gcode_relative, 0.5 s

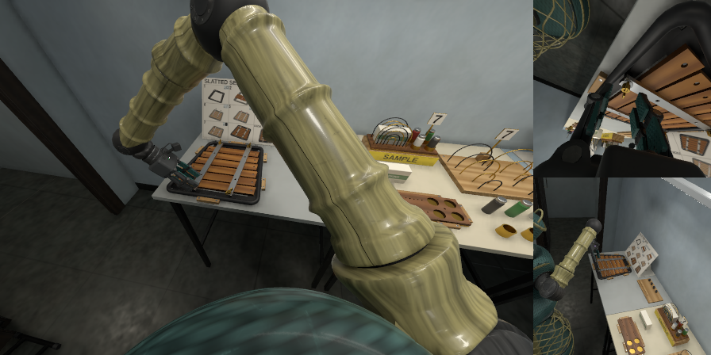R 703 87 66, -9 -55 -83, 99 -15 0, 42. Base. Head -18 45. Camera 126 -24 593, 67 -22 -71, -31 -95 0

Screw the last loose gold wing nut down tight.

G91 G1 X-38.9 Y-11.1 Z2.5 A-7.2 B1.1 C-0.1 S41.8
M100 (base) -0.2 0.0 0.0
